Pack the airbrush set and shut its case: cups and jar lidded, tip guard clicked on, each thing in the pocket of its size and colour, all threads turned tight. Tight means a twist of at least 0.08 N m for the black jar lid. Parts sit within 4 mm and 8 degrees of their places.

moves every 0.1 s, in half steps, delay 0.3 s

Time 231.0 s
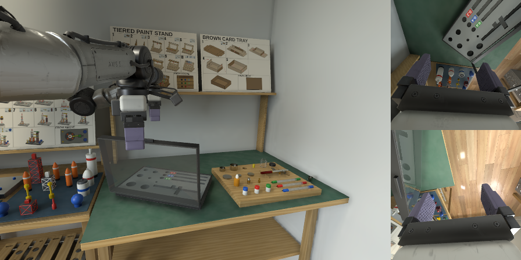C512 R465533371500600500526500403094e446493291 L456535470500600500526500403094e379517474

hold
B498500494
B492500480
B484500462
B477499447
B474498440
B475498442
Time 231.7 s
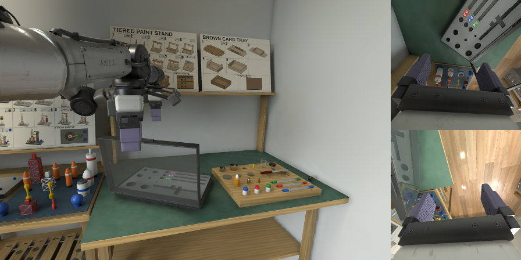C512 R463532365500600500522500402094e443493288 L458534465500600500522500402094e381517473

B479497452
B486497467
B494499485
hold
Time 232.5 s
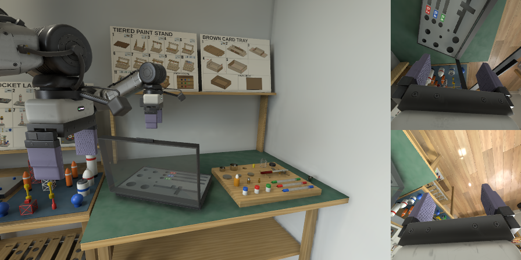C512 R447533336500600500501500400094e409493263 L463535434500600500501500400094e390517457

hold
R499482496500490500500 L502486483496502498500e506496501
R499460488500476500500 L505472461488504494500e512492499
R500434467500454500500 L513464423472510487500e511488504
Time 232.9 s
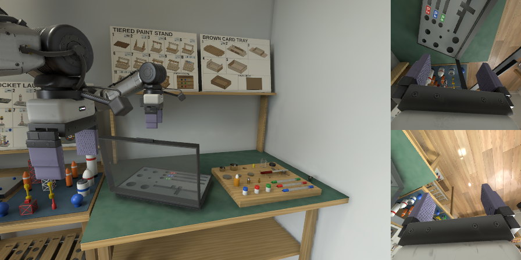C512 R447533336500600500501500400094e409493264 L463535434500600500501500400094e390517457

R495420445500434500500 L516466388457518481500e510484510
R491418423500422500500 L516470368450522476500e508496494
R485424410500416500500 L512472360449522474500e503516465
R481430401498414501500 L501466359453520473500
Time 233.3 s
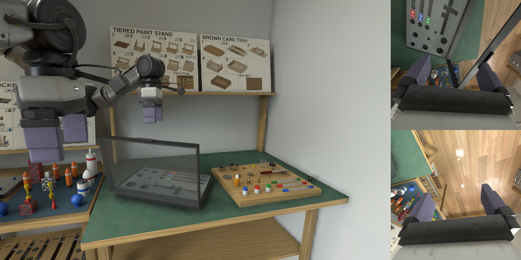C512 R447522331500600500526500403094e410488260 L465529422507599485495486401094e392516457

R478440400498418501500 L483454368458520472500
R476454412500428500500 L454440393463518473500
R476468427500442500500 L426430418466518473500
R482480448498466501500 L406424452472516474500
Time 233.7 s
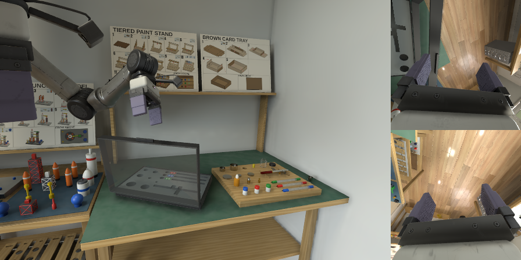C512 R443506312500600500577500436094e404475244 L466522393519585451474456414094e393518451

R488488466498486501500 L397420476476516473500
R495494484500496500500 L394418482482514474500
R499498496500498500500 L395420470486514476500e475518491
L406422449490514477500
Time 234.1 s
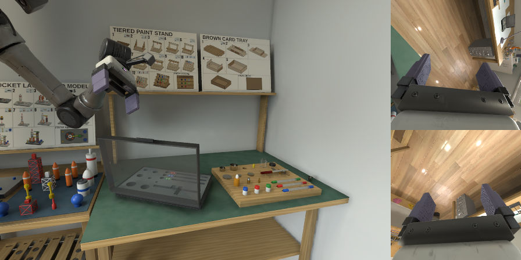C512 R439500297500600500594500467094e393468232 L450506378527567431454445430094e386525446

L419426426493514478500
L436432405497514480500
L449440393499512483500
L458444385501508489500e556474390
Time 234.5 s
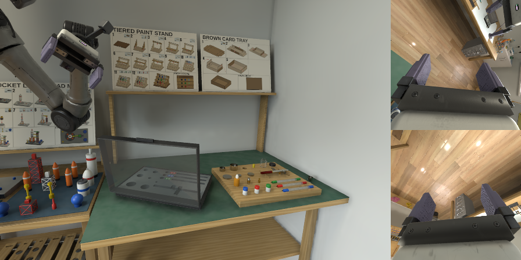C512 R438499296500600500595500469094e392468230 L429489370531554422438449440094e381529445

L458448385501504494500e548470380
L460456397e536470393
L463466417e523472413
L471476441e512480437
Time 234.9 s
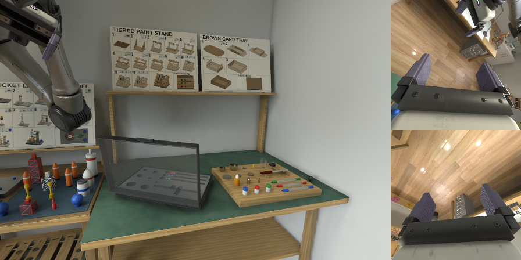C512 R439499296500600500595500469094e392468231 L418476346531551420429456445094e392525426

L480486462
L491492482
hold
L500500500
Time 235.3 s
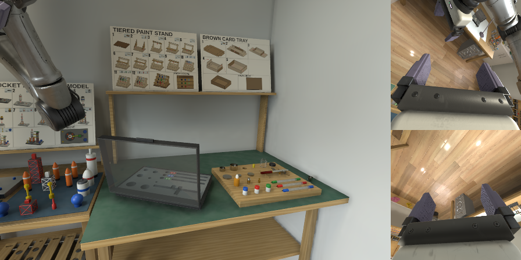C512 R439499296500600500595500469094e392468231 L411470330531551420428457445094e397519407

hold
hold
hold
B500500503
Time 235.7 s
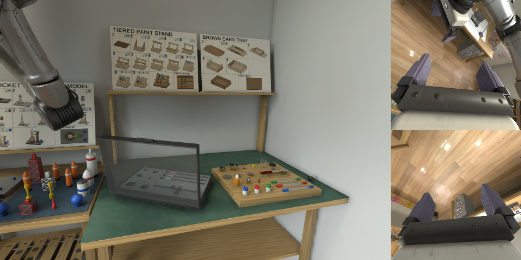C512 R439499296500600500595500469094e392468230 L410469329531551419428457445094e398518404

B500500511
B500500522
B500500534
B500500545
B500500554
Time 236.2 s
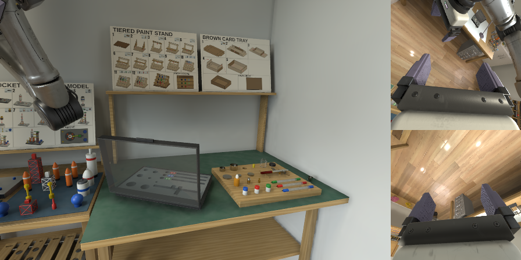C512 R440499298500600500596500471094e394468231 L411469330533550420430457444094e397518405

B500500563
B500500570
B500500574
B500500577
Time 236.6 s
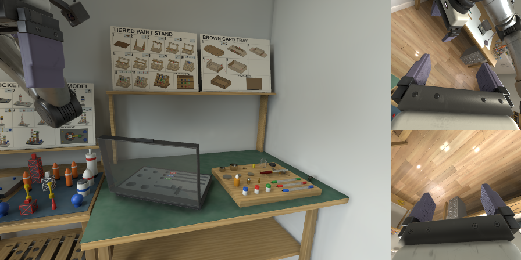C512 R448499315500600500599500484094e410468241 L414469343544550425438457434094e391518414

B500500579
R500500500 B500499578
B500499576
B501500572
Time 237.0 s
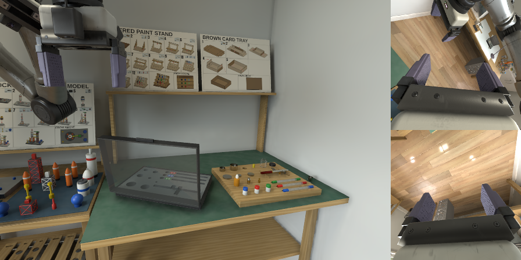C512 R455499344500600500600500507094e434468262 L416469363559550437454457422094e378518427

B501501566
B500500559
B499500550
B500500540
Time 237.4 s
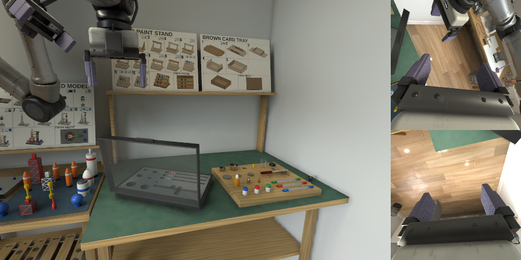C512 R456499373500600500596500529094e454468290 L414469384572551452473457414094e362518437

B500500529
B500500517
hold
hold
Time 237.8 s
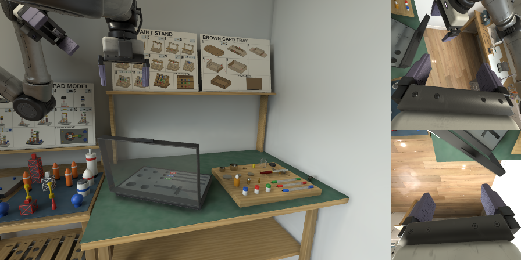C512 R453499392500600500591500542094e464468310 L410469396578551462485457411094e350518442

hold
hold
hold
B502499500
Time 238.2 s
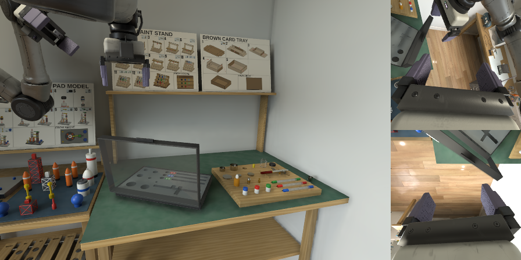C512 R453499394500600500590500544094e465468314 L410469397578550464487457411094e348518443

B507496500
B513493500
B519489500
B525485500
B531482500
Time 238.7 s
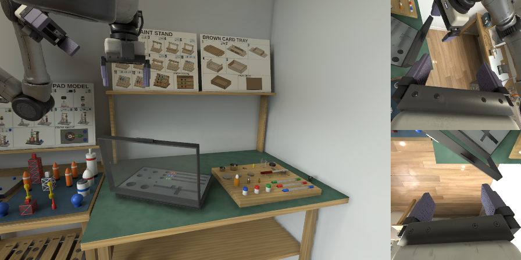C512 R454500394500600500590500544094e467468315 L411469397578551464487457411094e349518443

B536480500
B541477500
B545474500
B549472500
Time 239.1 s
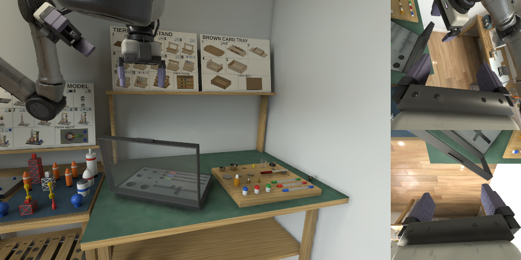C512 R465500397500600500590500544094e478468318 L422469400578551464487457411094e361518446

B553470500
B556468500
B559466500
B561465500
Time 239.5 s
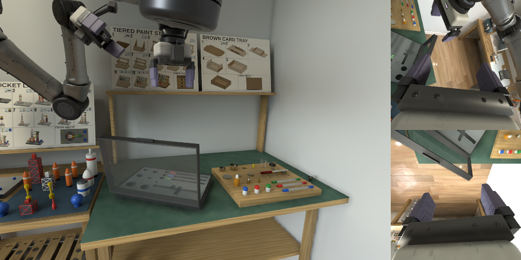C512 R487499403500600500590500544094e499468323 L443469406578550464487457411094e382518452

B563465499
B563464499
B563464500
B563464500
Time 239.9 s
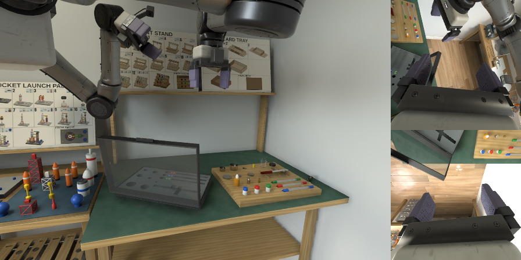C512 R515499410500600500590500544094e527468331 L472469414578550464487457411094e410518460

B562465500
B561466500
B558467500
B556468500
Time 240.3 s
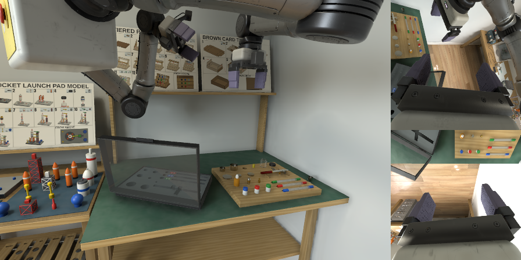C512 R545499419500600500590500544094e557468339 L502469422578551464487457411094e440518468

B553470500
B549472500
B544475500
B540477500
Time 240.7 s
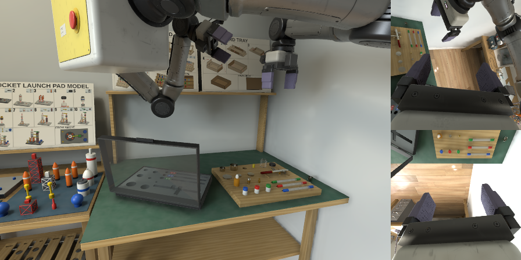C512 R573499426500600500590500544094e586468347 L530469430578550464487457411094e469518476

B535480500
B530484499
B524487500
B517489500
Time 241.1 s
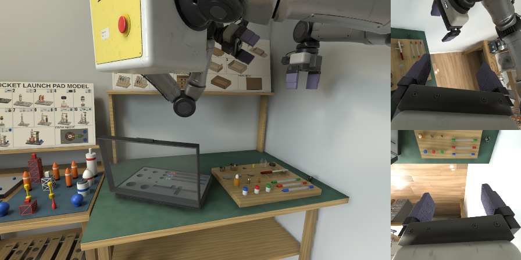C512 R595499432500600500590500544094e607468353 L552469436578551464487457411094e490518481

B511493500
B506497500
hold
hold
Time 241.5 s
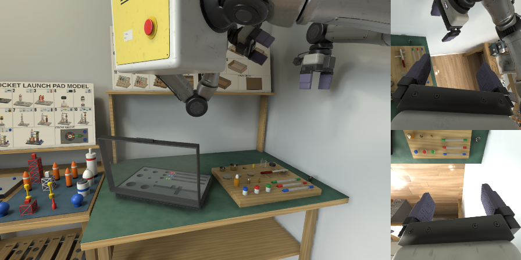C512 R607499435500600500590500544094e619468356 L564469439578550464487457411094e502518485

hold
hold
hold
L509488511498498501460e507482522
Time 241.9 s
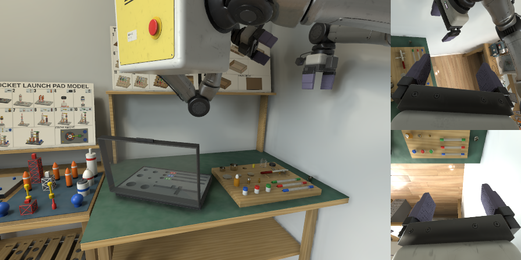C512 R609499436500600500590500544094e621468356 L566469439578551464487457411094e504518485

L519484524497496505460e511470540
L531526539485488517460e487498526
L537580547474478528500
L533614545472472535460
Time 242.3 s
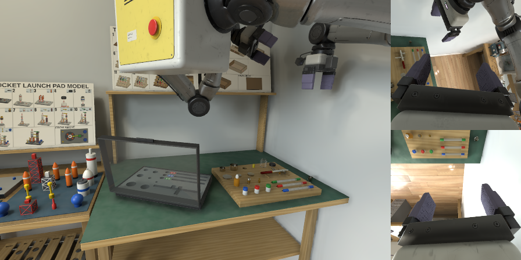C512 R609499435500600500590500544094e621468356 L566468440578551464487456411094e505516487

L528628542473468539460
L523634535474464541460
L520636535477462541465
L517636538481462543500
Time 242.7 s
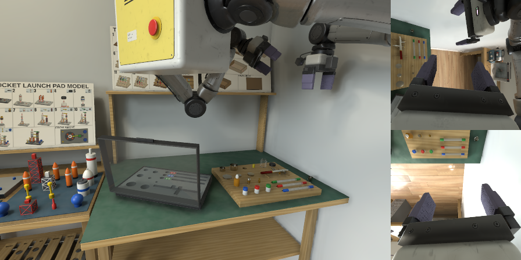C512 R609499436500600500590500544094e621468356 L573482449573559466509443419067e498521488

L512636541482460545500
L509632547486456547500
L506630553490454546500
L502624564496454547500
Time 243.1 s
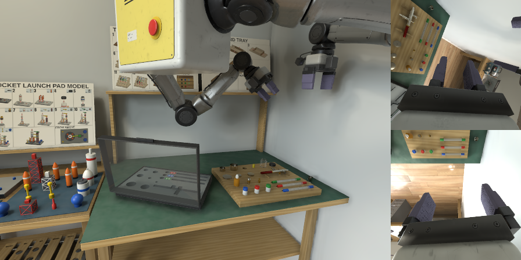C512 R609499436500600500590500544094e621468356 L578511457560575472548438438031e489529481

L494620573499452547500
L490614581504450548500
L488610578509450547500
L488600563509454541500
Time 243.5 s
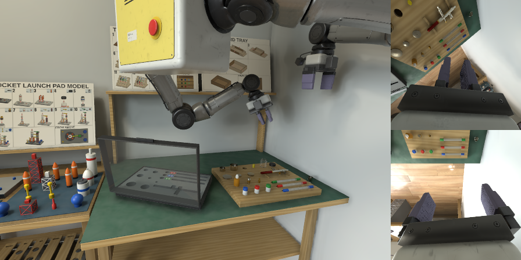C512 R609499436500600500590500544094e621468356 L579539468539590482583457464023e487532477

L491586543512462534500
L494564525510476523500
L499542511506488511500
L500520503
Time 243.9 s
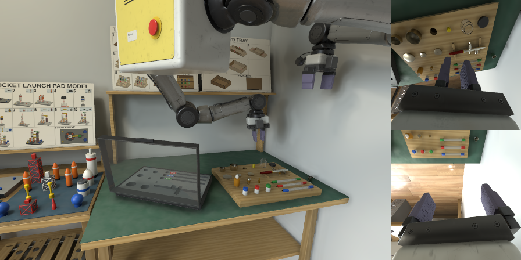C512 R609499436500600500590500544094e621468356 L577563484510599495599489497023e492529477

L500506500
L500500500502500499500
hold
L500502500
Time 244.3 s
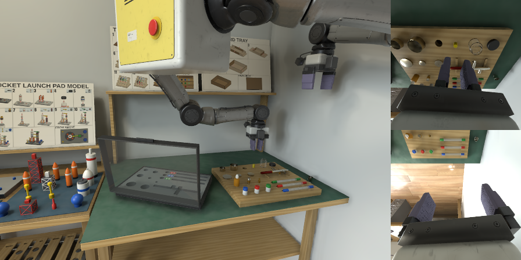C512 R609499436500600500590500544094e621468356 L576574487499600500600501509023e495528476

L500516503
L500534503
L497554502
L498566501
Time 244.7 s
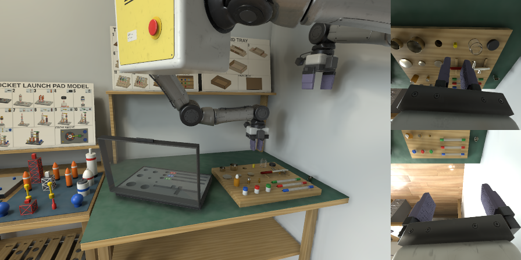C512 R609499436500600500590500544094e621468356 L576574488500600500600500509023e495528476

L498568501
L500562500
L500548500
L499532498
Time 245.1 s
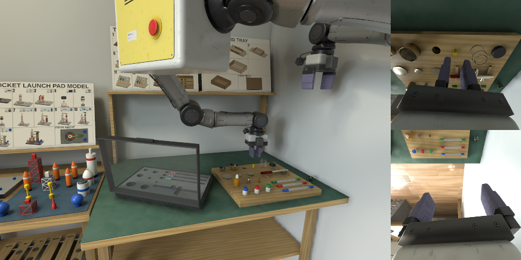C512 R609499436500600500590500544094e621468356 L575585488500600500600500509023e496528475

L500514500
L500504500
hold
L500500500500500500477
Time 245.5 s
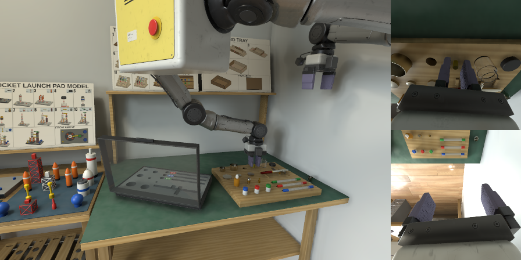C512 R609499436500600500590500544094e621468356 L575595488500600500600500509023e498526474

hold
hold
hold
hold
hold
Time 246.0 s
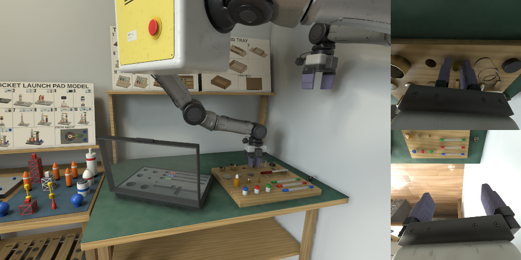C512 R609499436500600500590500544094e621468356 L575596488500600500600500509018e498526474

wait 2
R495486509500508500460 L500484500498500497500e489504511
R489480524500522500460 L500462500492500493500
R479510547500546500460 L498436501482500484500
R470554562500568500460 L493418498471500472500
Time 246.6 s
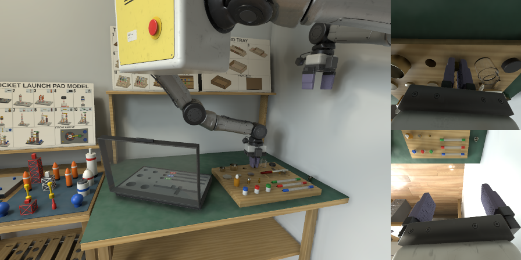C512 R609499436500600500590500544094e621468356 L575596488500600500600500509010e498526474

R466590560500582500460 L470412504463502463500
R470610552500588500460 L449416510461502460500
R473618544500590500461 L428430508459502461500
R477620541502590499500 L414442504458502459500
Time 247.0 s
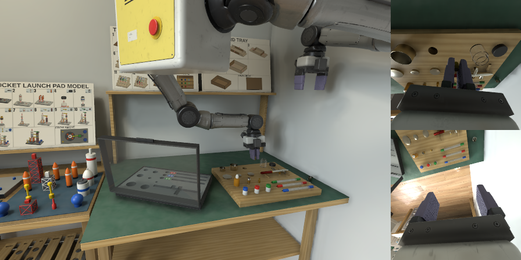C512 R605502445500600500599500513073e621471366 L575583488512599488599489510010e490531476

R477622539502590499500 L407450489458502459500
R478624537500590500500 L408452471458502459500
R480622536500590500500e458570531 L414452456459500458500
R480622536502584499500e455568530 L422452449461500460500
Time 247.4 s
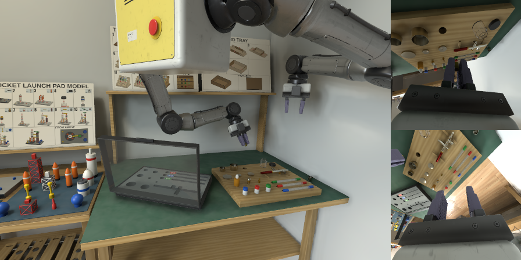C512 R599526455500600500586500449037e616486375 L561567489540583461592464516010e468539476

R479620534502556499500e454562531 L440462446466502466500
R482618532502526499500e455554533 L461472447473502473500
R490602526502508499500e461540528 L487486457481500482500
R494586515e469530522 L504498469490500490500
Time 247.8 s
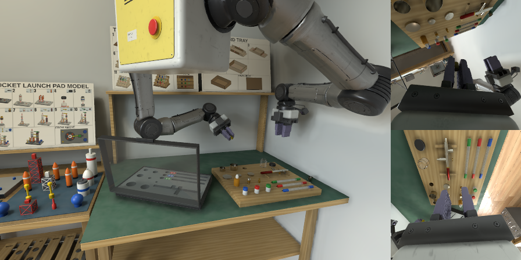C512 R594553463500600499537499407025e607501383 L543557481560553441578444529010e447543464

R499562508 L508502484496500495500
R500542503
R498520501 L500502500
R500506500
